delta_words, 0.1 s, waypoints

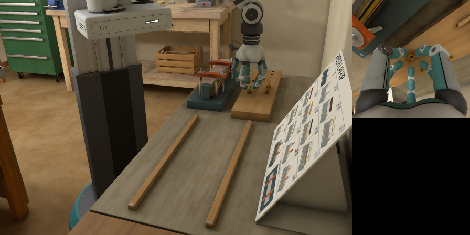R 247 454 1189, 0 100 0, 94 0 -35, 40, tips 0 -28 145, 27 -9 145, 16 23 145, -16 23 146, -27 -9 146. Camera 491, -2 44 90, 100 5 0

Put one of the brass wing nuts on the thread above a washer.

R left 1 down 16 close 8t500502500i497501499m498498499r502497499l504501499
